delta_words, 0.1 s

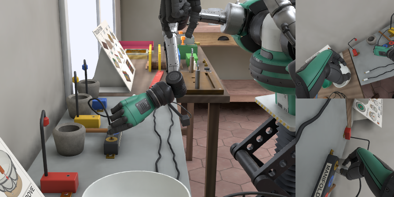R -102 427 1048, -75 57 34, -41 0 -91, 1, tips 15 36 124, 16 59 125, 7 45 63, -10 43 56, -22 42 51. L 67 123 861, 0 100 0, 99 0 11, 15, tips 15 -26 125, 15 -68 125, 6 -44 75, -10 -40 66, -21 -39 59. Base. Camera 1343, 0 30 95, 100 1 0

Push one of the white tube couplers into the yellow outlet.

R right 1 down 10 away 2 tipaway 0 close 1t505528487i506471486m500500500r500500500l501500501 L left 1 close 1t499500500i500500500m500500500r500500500l500500500 B500500500
